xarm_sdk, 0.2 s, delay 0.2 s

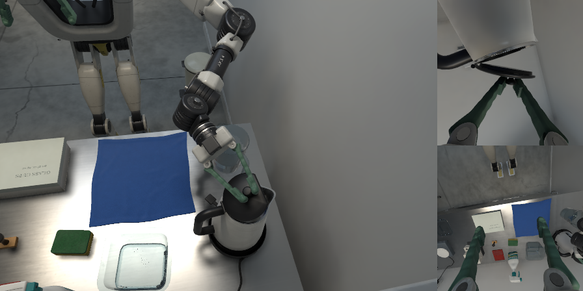R 433 9 1358, 0 0 -100, 0 100 0, 124. L 862 438 1177, 89 42 -15, -31 83 47, 16. Camera 1098 284 1746, -54 16 -82, 18 98 7
right.set_servo_cartesian([433.2, 9.1, 1357.6, 179.9, 0.0, 179.9])
right.set_gripper_position(850)
left.set_servo_cartesian([862.0, 438.4, 1176.8, 107.6, 60.8, 130.7])
left.set_gripper_position(110)

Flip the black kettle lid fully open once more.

right.set_servo_cartesian([433.2, 8.8, 1357.7, 179.9, 0.0, 179.8])
left.set_servo_cartesian([864.5, 416.2, 1188.3, 94.1, 45.7, 119.6])
left.set_gripper_position(49)
